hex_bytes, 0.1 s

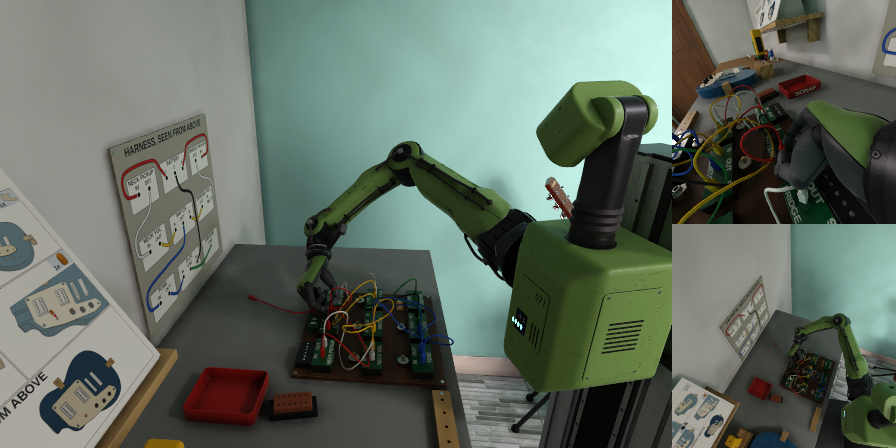R -21 574 857, 48 72 -50, -71 -2 -71, 0, tips 18 35 106, 19 54 109, 7 45 63, -10 43 56. Base. Camera 1412, -1 38 92, 100 2 0

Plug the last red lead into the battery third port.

7EF80380D7FA7F4818FF0800800800800800800800800800800800800800800800
